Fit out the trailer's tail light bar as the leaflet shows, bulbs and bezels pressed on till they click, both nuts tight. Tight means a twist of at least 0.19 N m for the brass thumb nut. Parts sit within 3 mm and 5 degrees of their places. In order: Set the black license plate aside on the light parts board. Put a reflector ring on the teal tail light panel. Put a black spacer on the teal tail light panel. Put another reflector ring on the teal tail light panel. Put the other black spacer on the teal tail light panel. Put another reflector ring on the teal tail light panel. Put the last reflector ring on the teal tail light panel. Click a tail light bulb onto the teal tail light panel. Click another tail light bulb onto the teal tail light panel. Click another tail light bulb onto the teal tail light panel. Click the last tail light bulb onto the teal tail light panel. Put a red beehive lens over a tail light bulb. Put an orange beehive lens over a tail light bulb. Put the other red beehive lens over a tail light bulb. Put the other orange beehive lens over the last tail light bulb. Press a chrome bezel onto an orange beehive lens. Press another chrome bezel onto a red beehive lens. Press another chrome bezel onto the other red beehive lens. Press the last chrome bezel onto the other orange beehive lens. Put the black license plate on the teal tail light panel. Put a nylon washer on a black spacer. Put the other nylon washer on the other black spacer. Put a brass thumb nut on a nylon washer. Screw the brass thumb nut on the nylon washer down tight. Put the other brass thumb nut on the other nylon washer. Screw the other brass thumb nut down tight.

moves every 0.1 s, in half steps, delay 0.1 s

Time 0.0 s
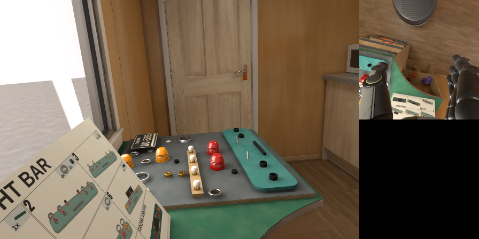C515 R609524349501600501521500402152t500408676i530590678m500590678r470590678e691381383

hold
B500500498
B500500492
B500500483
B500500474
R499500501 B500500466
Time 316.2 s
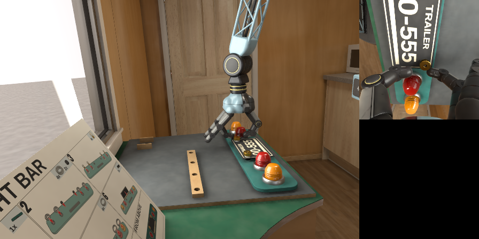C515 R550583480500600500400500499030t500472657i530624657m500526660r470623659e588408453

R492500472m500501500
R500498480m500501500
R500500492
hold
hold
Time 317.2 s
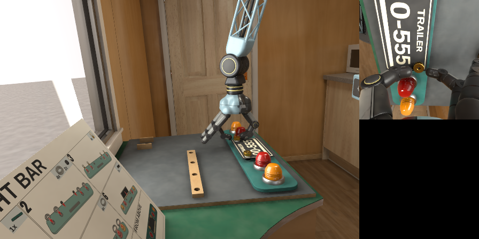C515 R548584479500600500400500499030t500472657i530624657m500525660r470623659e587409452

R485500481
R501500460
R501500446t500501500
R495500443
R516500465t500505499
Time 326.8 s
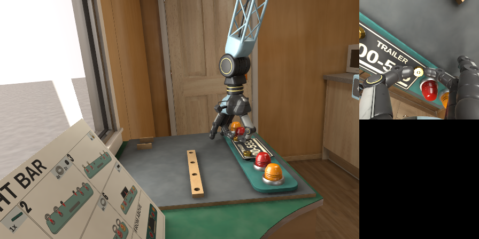C515 R548583475500600500443500582021t500476658i530601674m500520661r470603674e583410437

Rt500499499i500502499m500501499
Rt500496500i500504498m500505499r500503498
Rt500495500i500513492m500507499r500512492
Rt500495500i500512492m500505500r500513491
Rt500498500i500510493m500502500r500511492
Rt500500501i500505496r500507495
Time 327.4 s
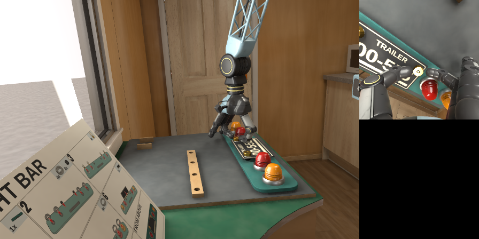C515 R548583476500600500443500582031t500472658i530612668m500526660r470613667e583410437

Rt500501500i500505496m500499500
R501500499500480500500i500505496r500505496
R501500499501444499500t500501500i500505496r500507494e507496516
R500500500501420499500i500505496
R500500500500416500500i500505496
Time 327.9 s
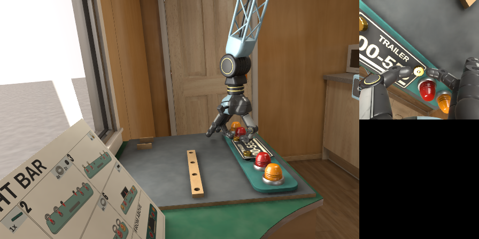C515 R548583475500600500429500570031t500472657i530617664m500526660r470621660e584410439

R500500500500438500500i500505496
R500500500500470500500i500505495
hold
hold
hold
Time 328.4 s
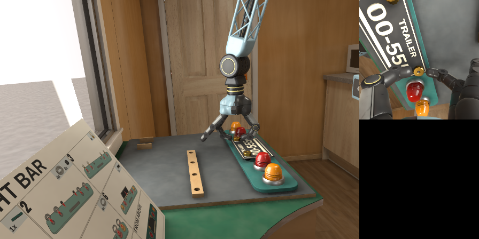C515 R548584475500600500405500532030t500472658i530623658m500526660r470624657e586409445

hold
hold
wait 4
R501500501t500503500m500497500
Rt500507500m500493500
R499502501t500510500m500490500
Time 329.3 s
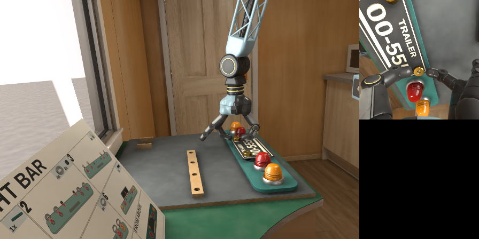C515 R548584475500600500406500533028t500473658i530624657m500524660r470624657e586409445

Rt500504500m500496500
Rt500502498i500498502m500495497r500499501
Rt500508494i500495505m500486491r500496504
Rt500514491i500493506m500478486r500492507
Ri500492506r500491507
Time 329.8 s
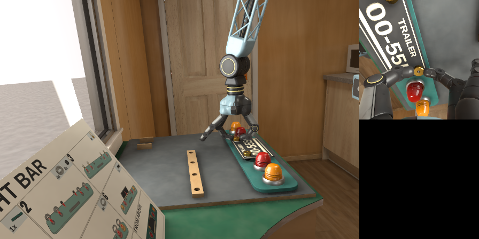C515 R548584475500600500406500533019t500477657i530623658m500519659r470623658e585409445

R500498500t500516492i500492506m500477487r500492506
Ri500492506r500492506
Ri500492505r500492505
Ri500492505r500492505
R499498501500508500500i500492505
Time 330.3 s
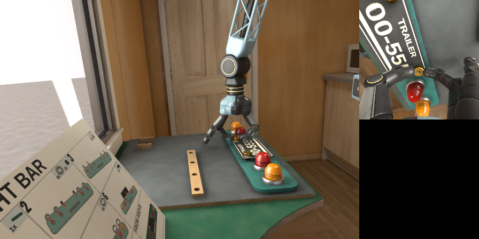C515 R548584475500600500406500533017t500478657i530611668m500518659r470611668e586409445

R499498501500524500500i500492505r500494504
R499500501500536500500i500492505r500494503
R499500501499538499500
R500498500499528499500
R500500503500514500500i500499500r500497501
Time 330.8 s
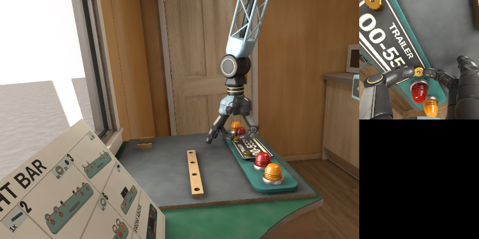C515 R548584475500600500415500552017t500478657i530599675m500518659r470600674e585409443

R500500503r500496502
hold
Ri500498501r500497501
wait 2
Rt500508496m500487494
Rt500501500i500502499m500499500r500501500
Rt500499500i500502499m500500501
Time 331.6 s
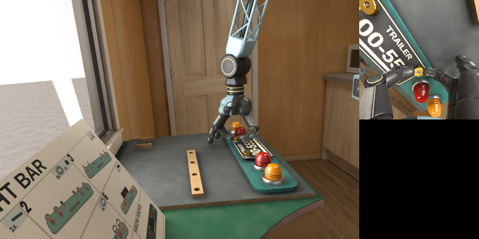C515 R548584475500600500417500556017t500478657i530596676m500518659r470595676e585409442

Rm500501500
Rt500499499
Rm500501499
R500500500t500496499m500504499
Rm500505499
Rt500496500m500503500
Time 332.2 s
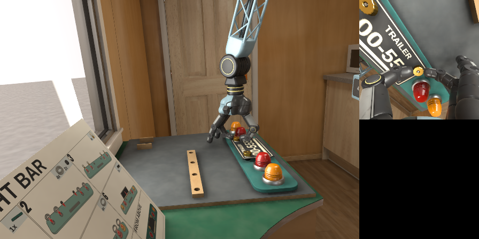C515 R548584476500600500418500557025t500474657i530598675m500522659r470596676e584410442

Rt500499501i500509495m500502501r500509495
Rt500501501i500516490r500517490
Ri500519487r500522486
R500494500i500516489r500518488
R500488500i500511492r500512491e504494487
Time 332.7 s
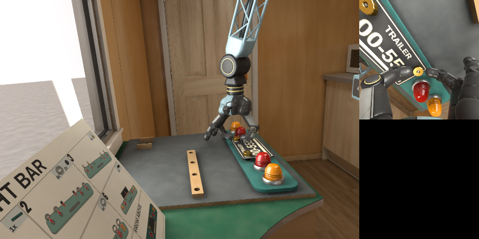C515 R548584476500600500418500557029t500473658i530614665m500525660r470614665e584410442

R501474499500498500500i500507494r500507494
R501458499500494500500i500504496r500504496
R503440500500488500500t500497500m500504500
R504428499500482500500t500493500m500507500r500502499
R507416496500478500500t500490501i500501499m500510501
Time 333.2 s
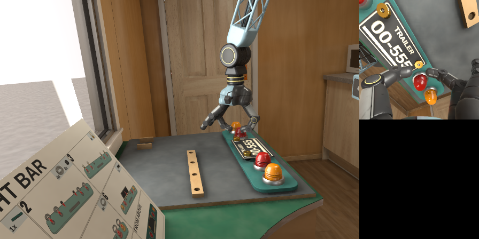C515 R548573475499600500415499552031t500472658i530624657m500526660r470624657e591404438

R511410495500474497500t500488507m500511507
R519408493500474497500t500488512i500501500m500510511
R527412488500474497500t500488516m500507513
R539418482500474500500t500488512m500511511
R553428474500474500500t500489507m500512507
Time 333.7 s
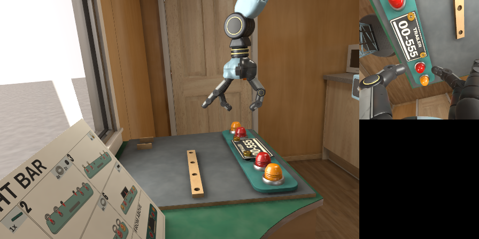C515 R554548472499600500404499528067t500453673i530625656m500543675r470625657e617388433

R557446473500478497500t500489503m500513504
R554470476500484497500t500489500m500512501
R540488481t500489499m500512500
R527496488499496499500t500489499m500512500
R514500492t500489500m500512500
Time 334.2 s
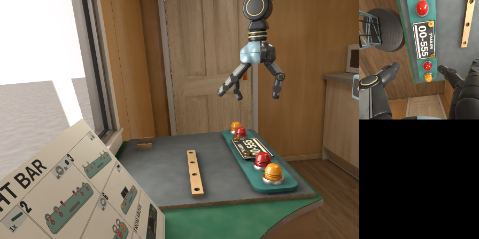C515 R566540467499600500401499516100t500437676i530625657m500561678r470625657e633383433

R507502496
hold
hold
hold
hold
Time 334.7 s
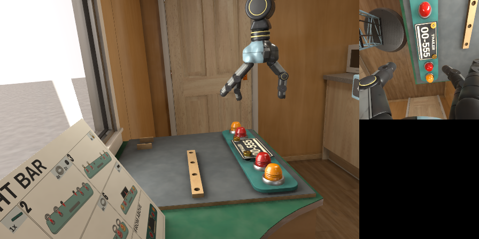C515 R567540466500600500401500516118t500429676i530625657m500570678r470625657e635382433

hold
hold
hold
hold
hold
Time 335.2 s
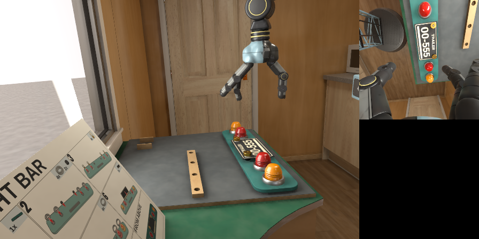C515 R567540466500600500401500516119t500428676i530625657m500570678r470625657e635382433

hold
hold
hold
hold
hold
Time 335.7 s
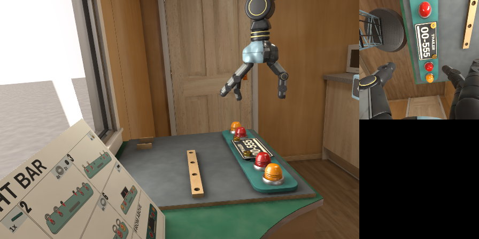C515 R567540466500600500401500516119t500428676i530625657m500570678r470625657e635382433

done
